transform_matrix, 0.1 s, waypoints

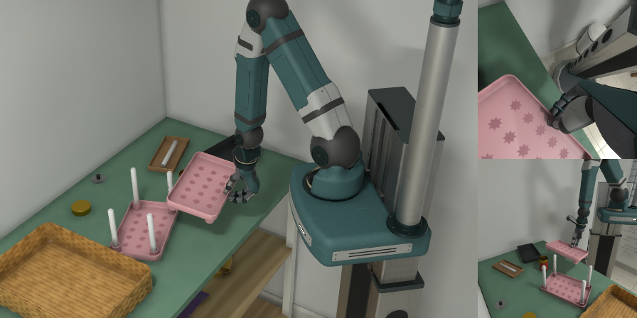R 258 -289 128, 61 -33 -72, -68 25 -69, 4, tips 15 37 124, 21 56 125, 4 55 126. Base. Camera 495 1220 1289, -14 -81 -56, -99 17 0
matrix: -0.413 -0.680 0.606 0.258 -0.908 0.254 -0.334 -0.289 0.073 -0.688 -0.722 0.128; gripper: 0.004; thumb: 0.015 0.037 0.124; index: 0.021 0.056 0.125; middle: 0.004 0.055 0.126
base: 0.000 0.000 0.000

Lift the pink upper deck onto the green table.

matrix: -0.429 -0.692 0.580 0.218 -0.902 0.291 -0.320 -0.301 0.053 -0.661 -0.749 0.086; gripper: 0.000; thumb: 0.015 0.047 0.121; index: 0.020 0.050 0.123; middle: 0.004 0.051 0.124
